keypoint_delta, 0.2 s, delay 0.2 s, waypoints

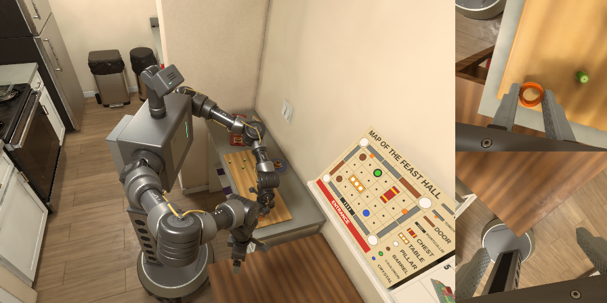R 84 956 447, 0 100 0, -19 0 -98, 110. L 220 1166 753, 1 100 0, 91 -1 41, 29. Base. Camera 1217, 3 69 72, 100 -4 0

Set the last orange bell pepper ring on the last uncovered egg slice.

R500500501500499500501499500 L493482590495501497503500501
